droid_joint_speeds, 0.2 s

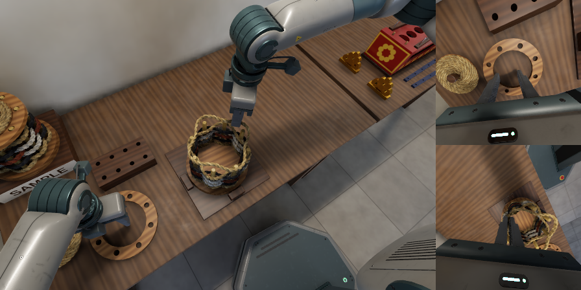R joints 103 -1 -97 88 -77 83 33, 539 141 180, 1 0 -100, -82 57 -1, 6. L joints 105 83 -119 113 86 -76 23, 458 531 44, 0 0 -100, -12 -99 0, 50. Torso joints 667. Base. Camera 267 362 701, 39 -24 -89, -45 -89 5

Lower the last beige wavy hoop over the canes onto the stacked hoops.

[-0.09, -0.01, -0.07, 0.02, -0.09, -0.08, 0.03, 1.00, 0.00, 0.00, 0.00, 0.00, 0.00, 0.00, 0.00, 0.61, 0.000, 0.000, 0.000, 0.00]
